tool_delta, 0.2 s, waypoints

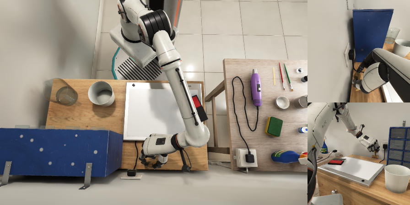R -16 854 -85, -16 82 -55, -96 0 27, 11, tips 21 44 176, 22 89 178, 10 64 89, -15 61 79, -31 59 72. Camera 944, 0 97 24, 100 0 0

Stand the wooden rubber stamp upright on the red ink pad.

R511494459501500499489t501515496i502486496m500499500r500501500l501499501
